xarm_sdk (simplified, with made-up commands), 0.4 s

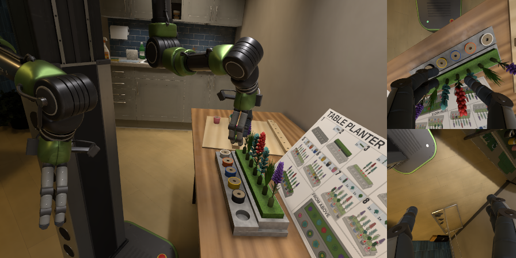R 137 -267 119, 7 -35 -93, 89 -40 22, 126, tips 0 -75 146, 12 74 147, -12 74 147. L 428 139 188, 2 -1 -100, 10 100 -1, 47, tips 0 32 145, 12 -31 146, -12 -31 147. Base. Camera 542 -451 453, -38 83 -40, 89 44 6
right.set_servo_cartesian([137.1, -266.8, 118.6, 166.9, 16.5, 61.7])
right.set_gripper_position(850)
right.move_thumb(0.0, -74.9, 145.6)
right.move_index(11.5, 73.7, 146.7)
right.move_middle(-11.5, 73.7, 146.7)
left.set_servo_cartesian([428.1, 138.7, 187.8, -179.4, 1.5, 174.4])
left.set_gripper_position(315)
left.move_thumb(0.0, 32.5, 145.1)
left.move_index(11.5, -31.4, 146.1)
left.move_middle(-11.5, -31.3, 146.5)
base.move(0.0, 0.0, 0.0)

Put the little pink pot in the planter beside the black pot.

right.set_servo_cartesian([137.2, -266.9, 118.6, 166.9, 16.5, 61.7])
right.move_index(11.5, 73.6, 146.8)
right.move_middle(-11.5, 73.6, 146.8)
left.set_servo_cartesian([373.2, 245.5, 204.9, -180.3, 0.3, 179.1])
left.set_gripper_position(314)
left.move_thumb(0.0, 33.6, 145.1)
left.move_index(11.5, -30.8, 146.0)
left.move_middle(-11.5, -30.9, 146.5)
base.move(0.1, -0.1, 0.0)
